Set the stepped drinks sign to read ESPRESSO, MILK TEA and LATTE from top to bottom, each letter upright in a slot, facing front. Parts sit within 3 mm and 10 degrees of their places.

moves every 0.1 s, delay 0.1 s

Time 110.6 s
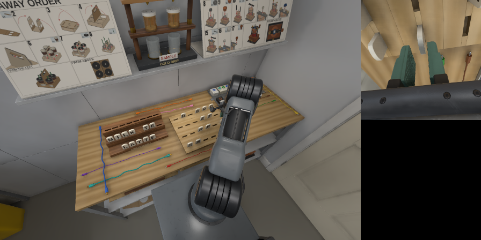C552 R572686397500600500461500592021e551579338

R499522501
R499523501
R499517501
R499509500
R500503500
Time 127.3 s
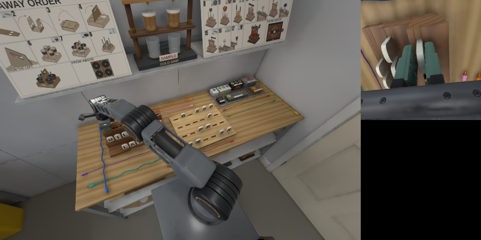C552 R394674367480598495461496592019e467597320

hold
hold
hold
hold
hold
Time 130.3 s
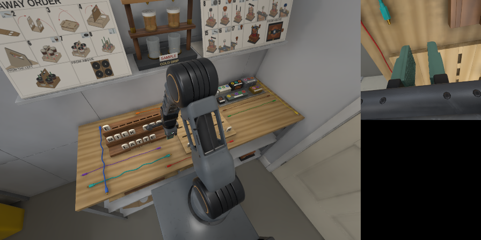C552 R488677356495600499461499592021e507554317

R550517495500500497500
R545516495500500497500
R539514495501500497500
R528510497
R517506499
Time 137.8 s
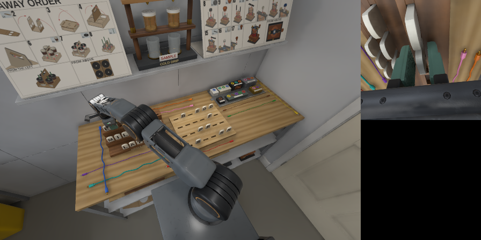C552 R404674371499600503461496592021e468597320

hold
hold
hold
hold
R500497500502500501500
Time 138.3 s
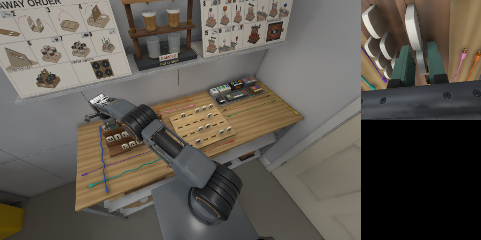C552 R404674371499600503461496592021e468597320

R500492500505500502500
R501483500507500503500
R504478500508500504500
R513478501507500503500
R524482502504500502500
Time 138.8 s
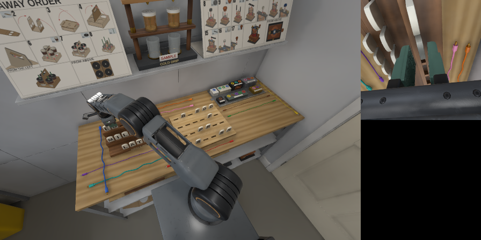C552 R407665372493599515461483591021e471582317

R535490503500500500500
R545497504497500498500
R550501504494500497500
R551503504492500497500
R551505504492500496500
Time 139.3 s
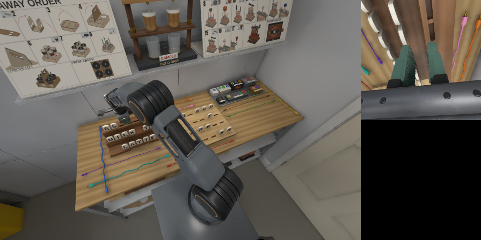C552 R428663373495599510461489591021e481570317

R552505504493500496500
R552506503
R551506504
R551507504499500499500
R551508504
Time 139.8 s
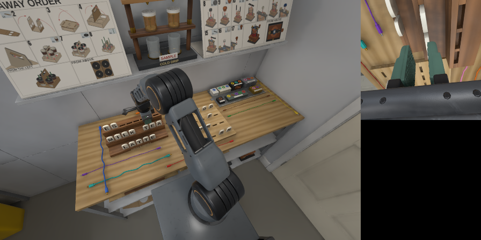C552 R459667375499600502461498592021e496562321

R551509504
R552510504
R551511503
R550511504
R550512504
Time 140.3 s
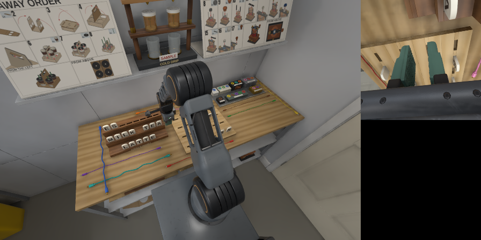C552 R485672377499600502461498592021e506559323

R551514504499500499500
R551514503
R550514503
R549515504
R548515504
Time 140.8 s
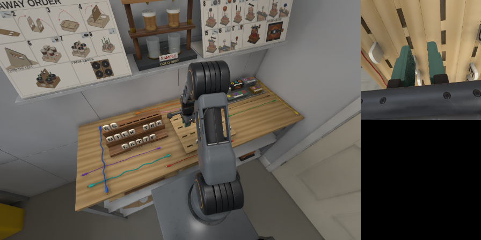C552 R513679379499600501461499592021e518561328

R544514503
R538512502
R527508502
R516505502
R507502501
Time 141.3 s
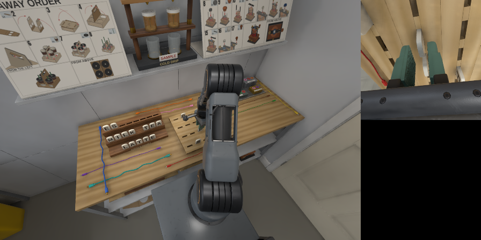C552 R533686380500600501461499592021e531565333

hold
hold
R500500500499500500500
hold
hold
R499511500
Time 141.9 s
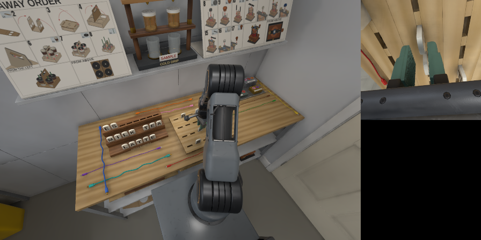C552 R534686380500600500461500592021e531566333

R499522500
R499523501
R500517500
R500509499
hold
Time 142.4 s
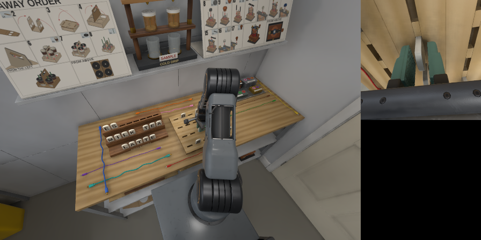C552 R533695380500600500461500592021e531572338

hold
hold
R500500500500500500479
hold
hold
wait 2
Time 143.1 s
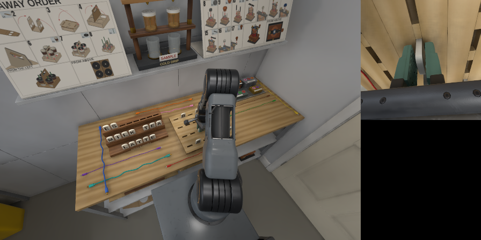C552 R533695380500600500461500592011e531572338

hold
hold
hold
R500496500
R500491500
R499484500
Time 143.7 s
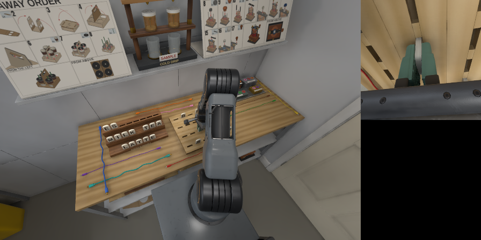C552 R533694380500600500461500592007e531572338

R496478500
R488474499
R478474499
R467478498501500500500
R457482497
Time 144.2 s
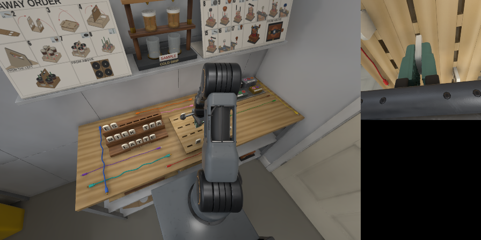C552 R526682380500600500461500592007e528564332

R452484497
R450485497
R450487496500500501500
R450487496
R449488497501500501500
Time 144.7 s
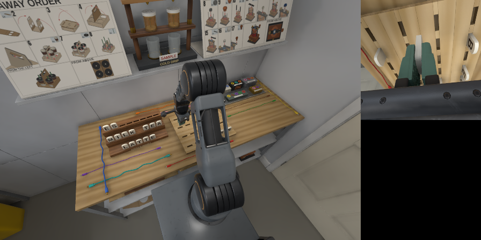C552 R500673378500600501461499592007e515559326

R449489497
R449490496
R449491496
R449492497501500501500
R449493497
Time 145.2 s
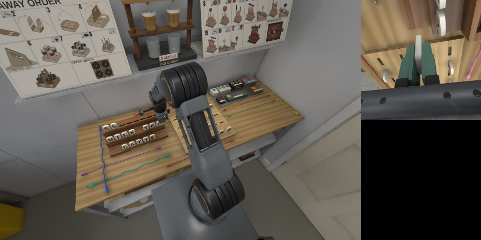C552 R471668376500600502461498592007e502559321

R448495496
R448498496
R448499496501500501500
R448500496
R449501497
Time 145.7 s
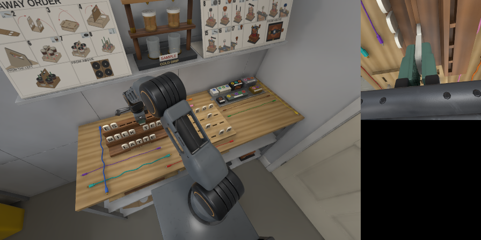C552 R442666374499600504461496592007e489566320

R449502497
R454502497501500501500
R461502497
R473502498
R484501499
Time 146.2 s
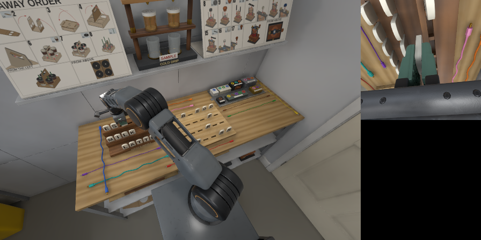C552 R417667372498600505461495592007e475581320

R493500500
hold
hold
hold
R499502504
R497504507499500500500
